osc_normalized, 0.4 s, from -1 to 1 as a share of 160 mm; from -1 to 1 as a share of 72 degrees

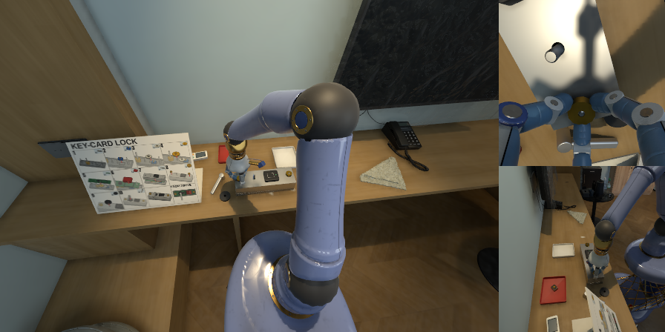R 453 129 80, 1 -1 -100, -65 76 -2, 21, tips 0 -19 146, 16 8 146, -16 9 146. Camera 16 142 701, 62 -8 -78, -12 -99 0

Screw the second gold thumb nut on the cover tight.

[0.001, 0.000, -0.003, 0.010, -0.009, -0.711, 0.92, 0.000, 0.026, -0.020, -0.026, -0.019, -0.020, 0.027, -0.015, -0.021]
